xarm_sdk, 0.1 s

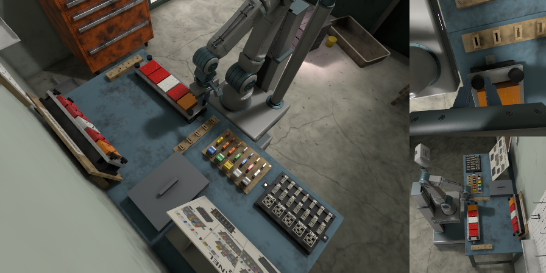R 275 -23 79, -1 0 -100, 99 -11 -1, 23. Base. Camera 713 376 873, -36 -30 -88, -71 70 5
arm.set_servo_cartesian([274.9, -22.5, 78.8, -179.7, 0.0, 83.9])
arm.set_gripper_position(181)
base.move(0.0, 0.0, 0.0)

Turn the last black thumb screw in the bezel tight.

arm.set_servo_cartesian([275.9, -23.3, 79.7, -179.9, 0.4, 51.9])
arm.set_gripper_position(86)
base.move(-0.1, 0.0, 0.0)
